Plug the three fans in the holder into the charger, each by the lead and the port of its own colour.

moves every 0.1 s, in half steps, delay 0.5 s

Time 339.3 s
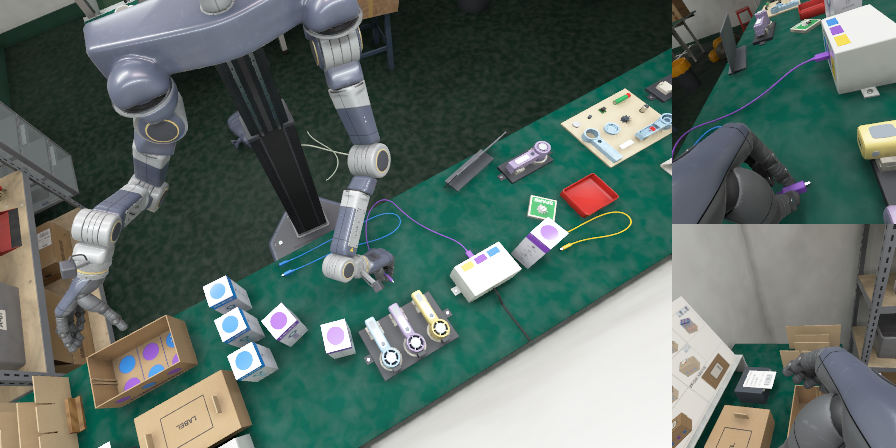C564 R352679276526571434407500463093t515493624i521601625m503600625r487601622l473598606e345696376 L510768331523595480433500426000t515465624i517448626m506460583r490458556l478459551e500699392

Lm500501505
hold
Lm500500505
Lm500500505
Lm500500505
Lm500500505
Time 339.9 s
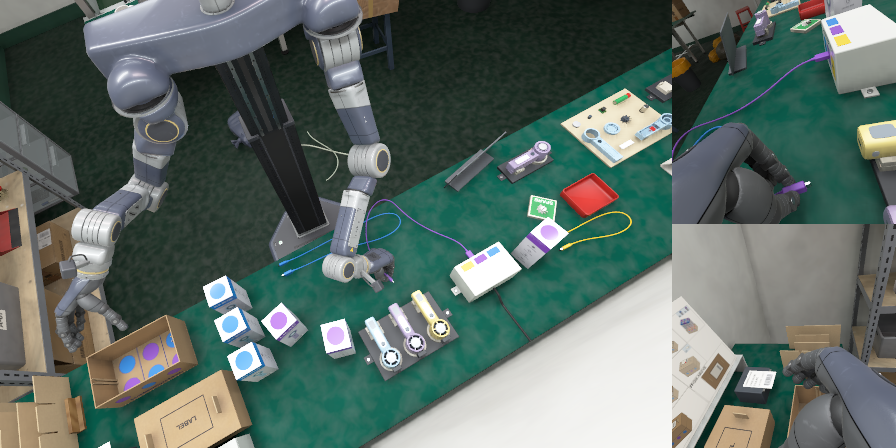C564 R352679276526571434407500463093t515493624i521601625m503600625r487601622l473598606e345696376 L510768331523595480433500426000t515465624i517448626m506461589r490458556l478459551e500699392

hold
hold
hold
Lm499499505
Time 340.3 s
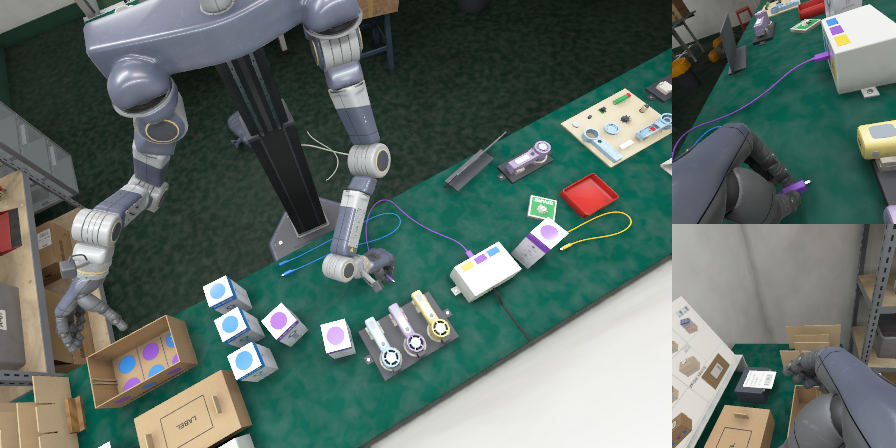C564 R352679276526571434407500463093t515493624i521601625m503600625r487601622l473598606e345696376 L510768331523595480433500426000t516465624i517448626m506462595r490458556l478459551e500699392

hold
Lm500499505
Lm500499505
Lm500499505
Lm500499505
hold
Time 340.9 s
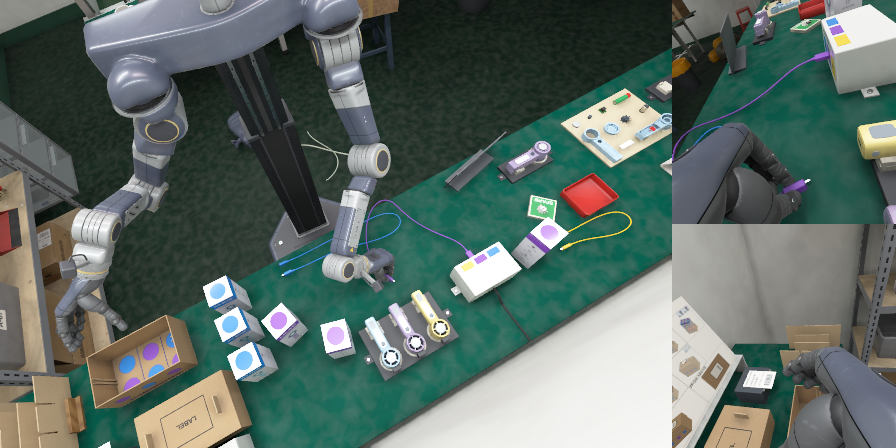C564 R352679276526571434407500463093t515493624i521601625m503600625r487601622l473598606e345696376 L510768331523595480433500426000t516465624i517448626m506462600r490458556l478459551e500699392

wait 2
L500498500492502507500
L501498497487504514500
L503498496484504520500
L503500494479506525500
